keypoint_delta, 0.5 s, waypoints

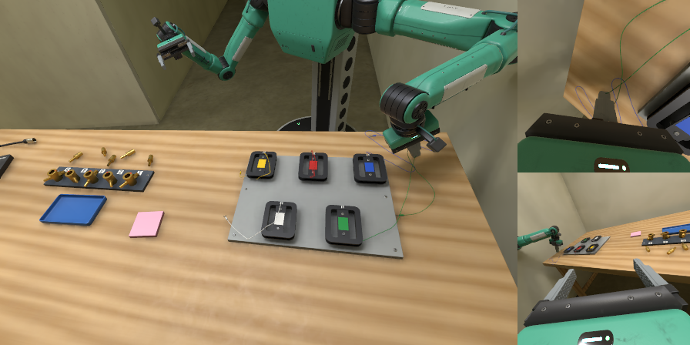R -363 401 981, 35 16 -92, -93 15 -33, 110. L 356 538 515, 43 89 14, -89 45 -9, 0. Camera 586, -10 74 67, 99 13 0

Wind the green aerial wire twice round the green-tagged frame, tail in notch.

R499501500501499499501499499 L439493585483508482484511486
